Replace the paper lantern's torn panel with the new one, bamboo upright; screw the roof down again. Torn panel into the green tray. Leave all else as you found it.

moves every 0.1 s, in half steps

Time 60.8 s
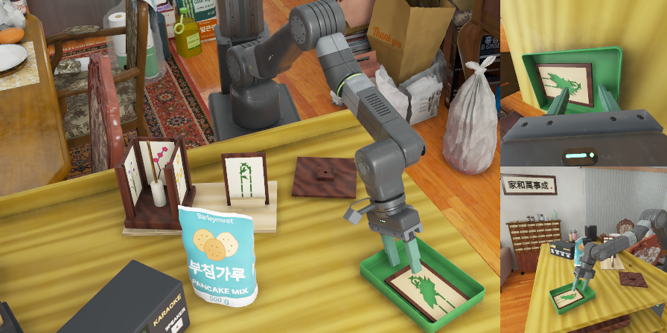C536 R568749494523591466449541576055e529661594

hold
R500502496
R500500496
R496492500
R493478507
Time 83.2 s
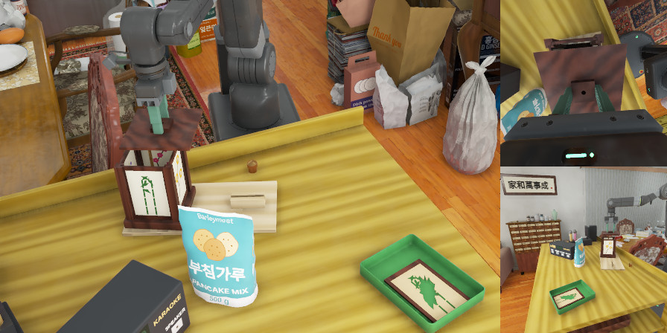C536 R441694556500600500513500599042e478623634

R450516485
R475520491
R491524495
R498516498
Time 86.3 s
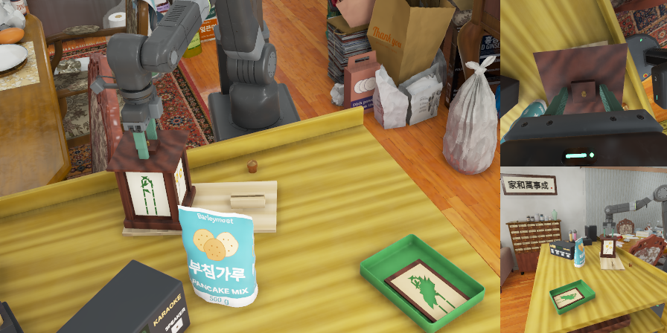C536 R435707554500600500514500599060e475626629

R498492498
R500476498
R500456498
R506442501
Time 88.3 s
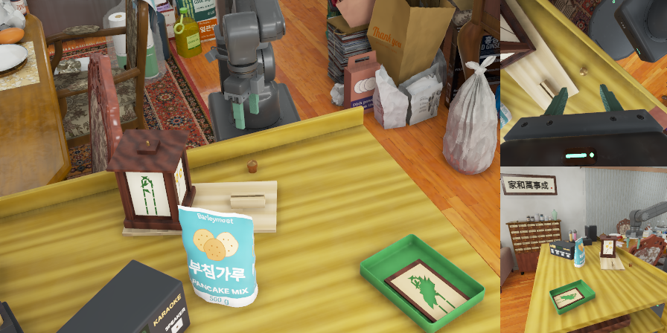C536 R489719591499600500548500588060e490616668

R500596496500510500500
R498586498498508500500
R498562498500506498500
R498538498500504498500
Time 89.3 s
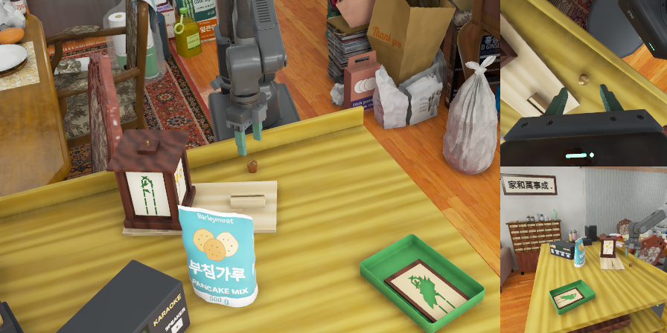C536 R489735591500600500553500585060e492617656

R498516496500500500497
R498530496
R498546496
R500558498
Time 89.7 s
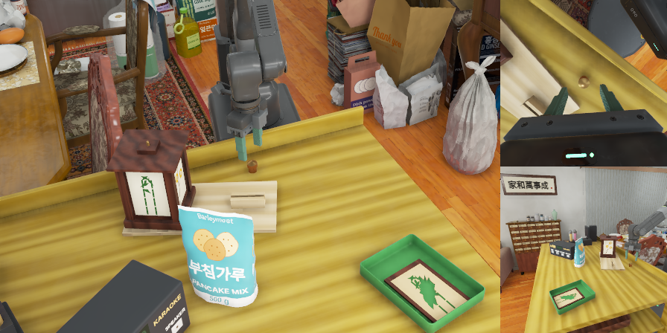C536 R489741591500600500553500585057e493618651

R500556498500500500497
R498546498
R498536498500500500497
R498528498
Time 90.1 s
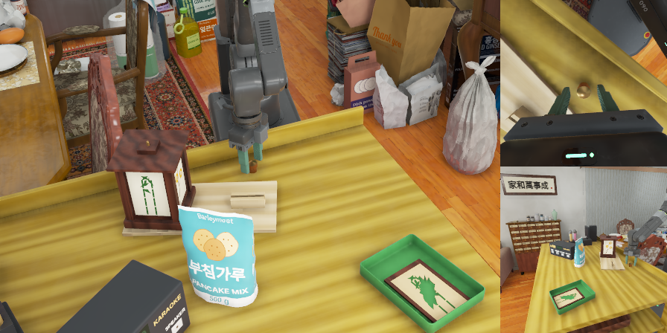C536 R489751591500600500553500585051e494620642

R498516496500500500497
hold
R498504498500500500497
hold
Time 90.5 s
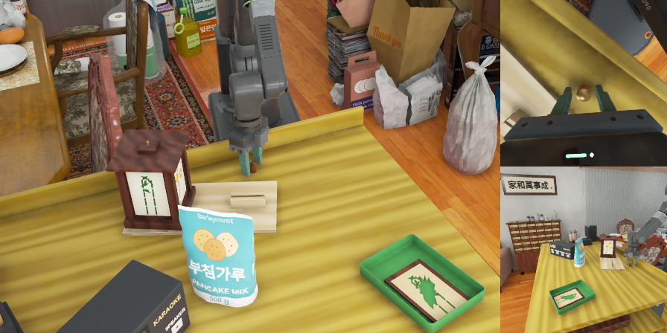C536 R489753591500600500553500585045e494621640

R500502496500500500497
R500502496
R498502498500500500497
R498504498
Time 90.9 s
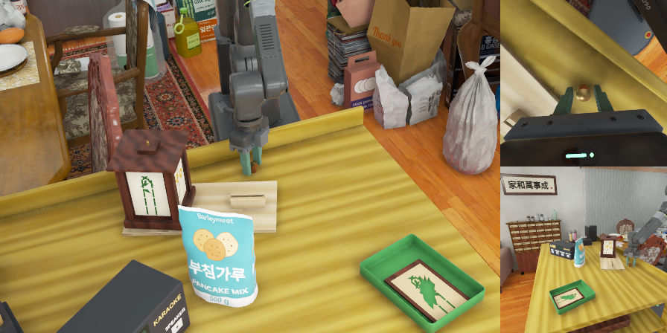C536 R489753591499600500553500585039e495620640

R498504496500500498497
hold
R498502496500500500497
hold
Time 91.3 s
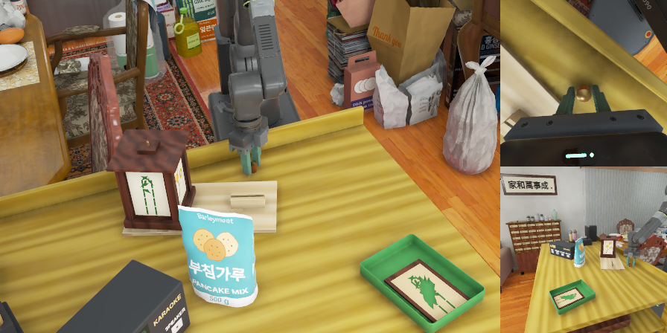C536 R489753591500600500553500585033e494620640

R500502498502500500497
hold
R498504498500500500497
hold
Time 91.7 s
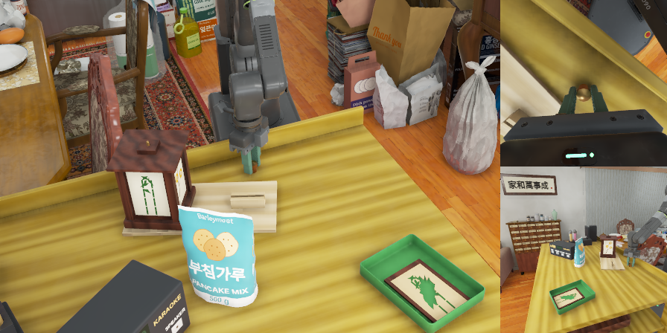C536 R489753591500600500553500585027e494621640

R498502496500500500497
hold
R498502498500500500497
hold
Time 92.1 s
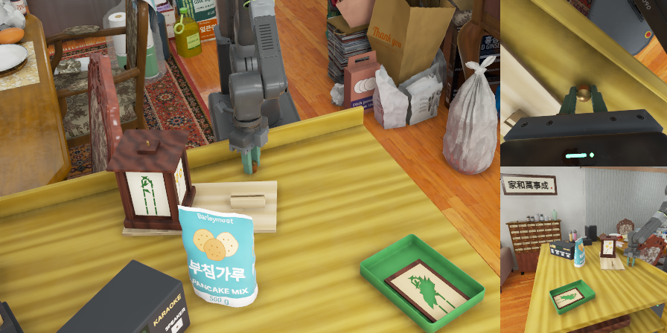C536 R489753591500600500553500585026e494620640

hold
R500504496
hold
hold
R498490496500496500500
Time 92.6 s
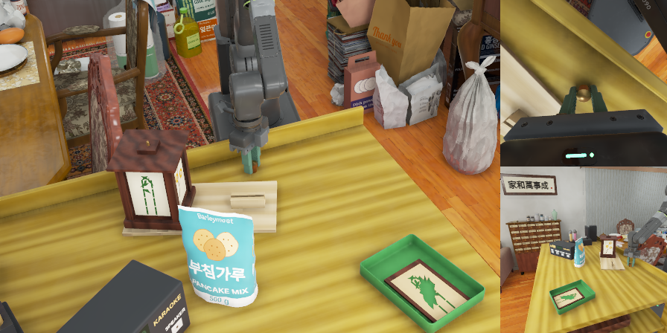C536 R489753591500600500553500585026e494620640

R498472496500488500500
R498444498500478500500
R498420498502470500500
R498404496502464500500
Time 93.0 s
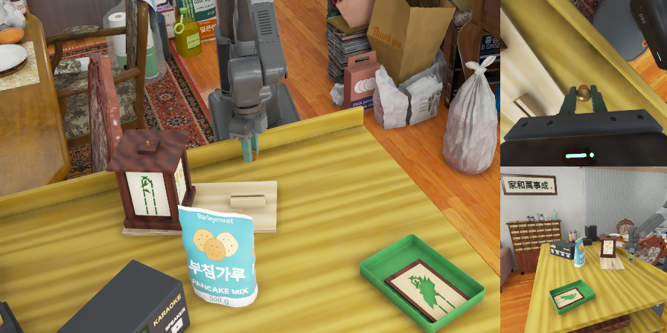C536 R489741591500600500540500592026e493618651

R498398496500462500500
R500396498500460500500
R498396496502458500500
R491398491502458500500
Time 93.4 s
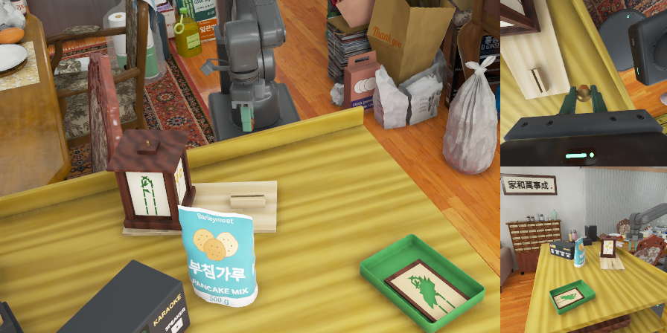C536 R489717591500600500510500599026e490616668

R480402484500454500500
R461414472500450500500
R439432456502448500500
R424460446502450500500
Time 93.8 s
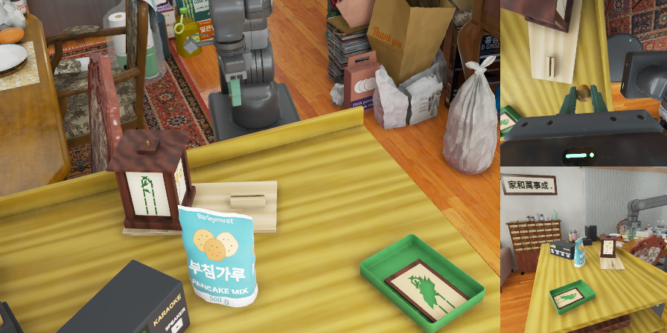C536 R481698585500600500474500597026e489616670

R415482439500454500500
R409496437500456500500
R407502437500458500500
R409504437500460500500
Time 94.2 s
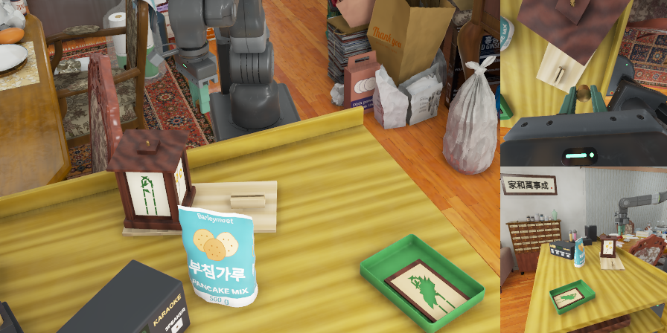C536 R464695574500600500447500585026e487617654

R409504435500460500500
R409504435500458502500
R411504439500460502500
R424506448498468500500
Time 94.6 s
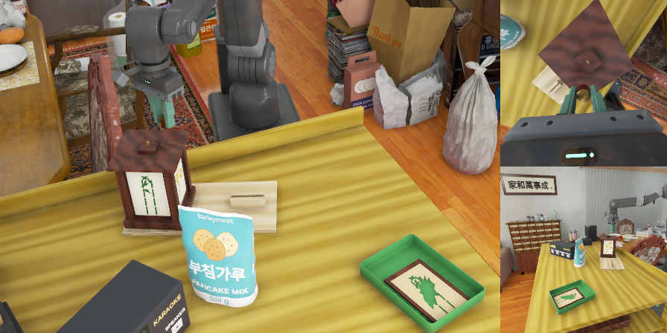C536 R443695559500600501421500562026e479622637

R441512460498476500500
R467518477500486500500
R489522491500494500500
R498516496
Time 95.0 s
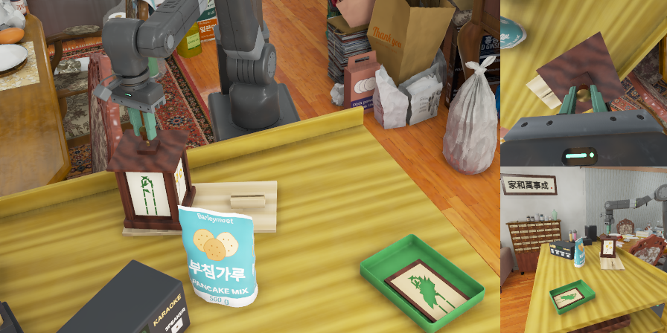C536 R435699554500600500414500552026e475625630

hold
hold
hold
R500506496
R500510496
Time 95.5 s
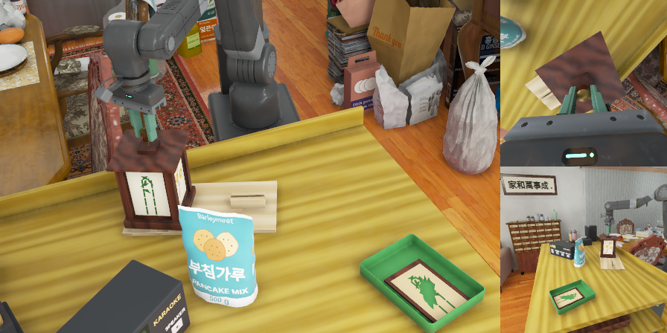C536 R435699554500600500414500552026e475625631

R498512496
R498512498
R498512498
R498512496
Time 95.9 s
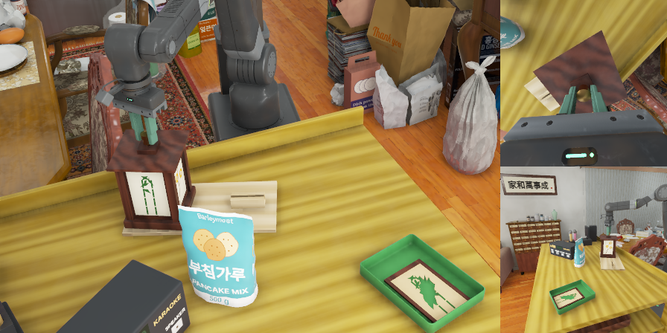C536 R435701554500600500414500552026e475625630

hold
R500508498
hold
hold
R500508498500550500495
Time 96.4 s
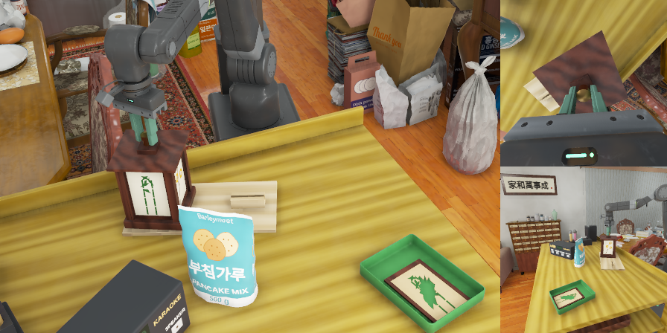C536 R435702554500600500414500552026e475625630

R500508498500600500500
R500508498500618500500
R500508498502620500500
R500508496502620500500
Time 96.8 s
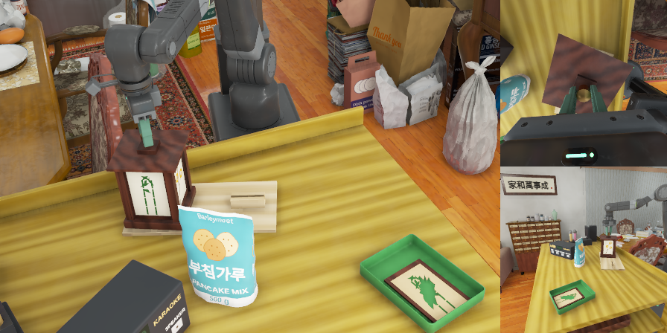C536 R435702554500600500478500598025e475625630

R500508496500620500500
R500508496500620500500
R500508496500620500500
R500508496500620500500
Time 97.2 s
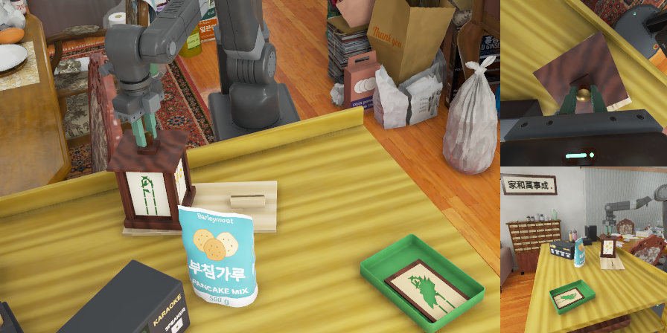C536 R435702554500600500562500579025e475625630

R499508494500620500500
R499508494500620500500
R499508494500620500500
R499508494500620500500
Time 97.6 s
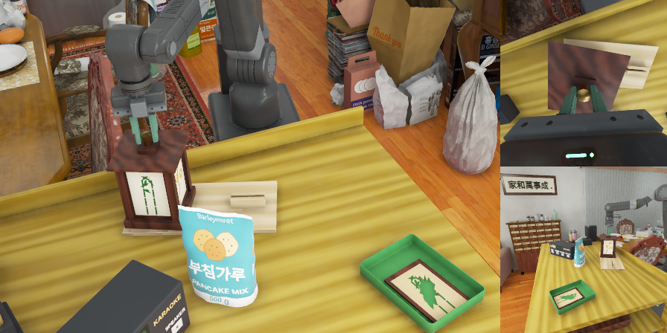C536 R435702554500600500600500501025e475625630

R497508494500620500500
R497508494500620500500
R497508494500620500500
R497508494500620500500
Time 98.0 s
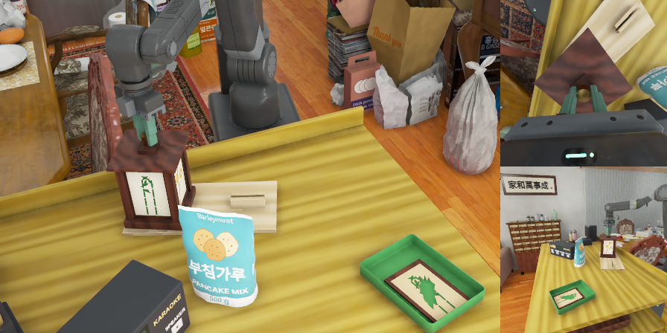C536 R435702554500600500564500423025e475625630

R497508494500620500500
R498508496500620500500
R496508496500622500500
R496508496500622500500
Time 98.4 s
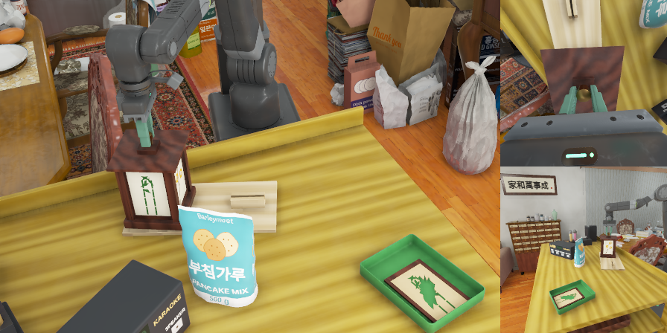C536 R435702554500600500480500402025e475625630

R496508496500620500500
R496508496500620500500
R498508496500620500500
R498508498500620500500
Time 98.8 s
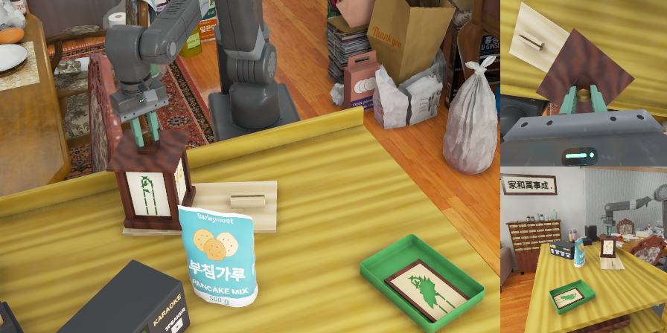C536 R435702554500600500411500454025e475625630

R498508498500612500500
R498508498502572500500
hold
hold
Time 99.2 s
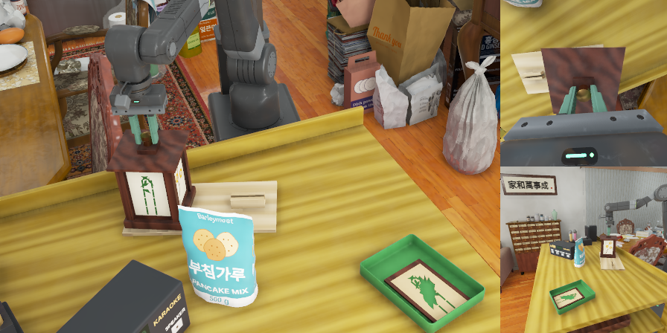C536 R435702554500600500400500506025e475625630

hold
R498508498500500500511
hold
hold
hold
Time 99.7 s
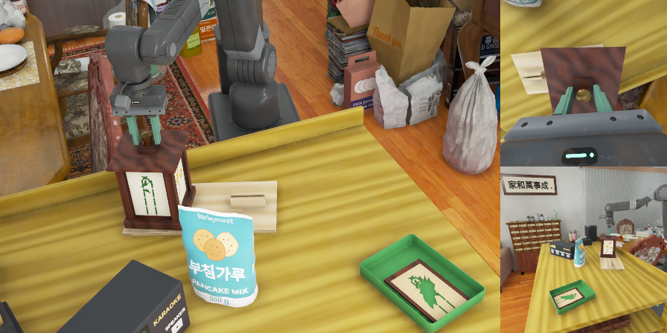C536 R435702554500600500400500506036e475625630

R498504496502474500500
R498502496502428500500
R498502496500394500500
R498502498500382500500
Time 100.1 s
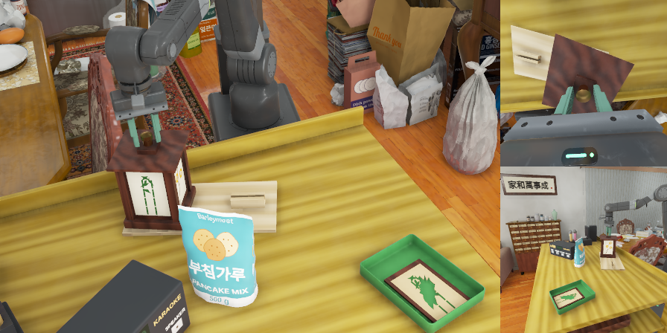C536 R435702554500600500408500460036e475625630

R498504498500382498500
R500504496500382498500
R498502496500382500500
R498502496500382500500
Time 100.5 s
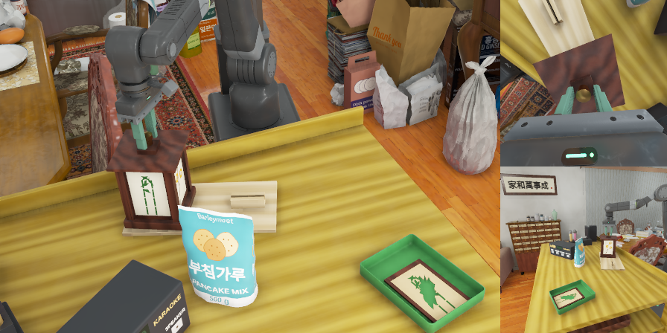C536 R435702554500600500462500407036e475625630

R498504496500382500500
R498504496500380500500
R500502498502380500500
R500502498502382500500
